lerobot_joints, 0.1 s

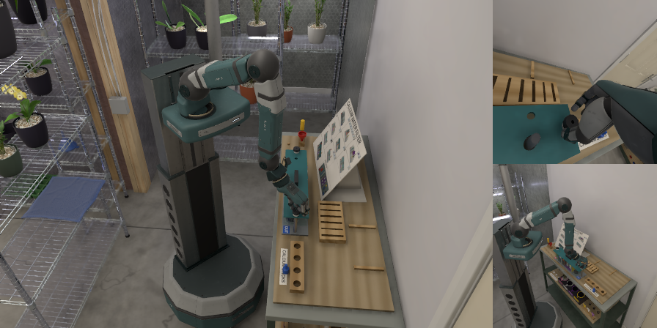R joints -16 57 126 -41 13, 485 145 141, 1 14 -99, 99 10 2, 24, tips 11 18 124, 15 71 125, 6 43 74. Torso joints 880. Base. Camera 1232 -623 1236, -63 45 -63, 60 80 -3
{"j1.pos": -16.1, "j2.pos": 56.8, "j3.pos": 125.6, "j4.pos": -41.3, "j5.pos": 12.6, "grip.pos": 25, "thumb_x.pos": 11.3, "thumb_y.pos": 18.0, "thumb_z.pos": 124.2, "index_x.pos": 15.4, "index_y.pos": 71.1, "index_z.pos": 125.2, "middle_x.pos": 6.3, "middle_y.pos": 43.4, "middle_z.pos": 74.2, "t1.pos": 880.0, "forward.pos": 0.0, "left.pos": 0.0, "turn_left.pos": 0.0}

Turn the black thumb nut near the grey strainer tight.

{"j1.pos": -17.7, "j2.pos": 56.6, "j3.pos": 128.0, "j4.pos": -43.6, "j5.pos": 12.9, "grip.pos": 20, "thumb_x.pos": 16.8, "thumb_y.pos": 23.3, "thumb_z.pos": 124.1, "index_x.pos": 14.8, "index_y.pos": 71.2, "index_z.pos": 125.6, "middle_x.pos": 6.2, "middle_y.pos": 43.6, "middle_z.pos": 73.5, "t1.pos": 880.0, "forward.pos": 0.0, "left.pos": 0.0, "turn_left.pos": 0.0}
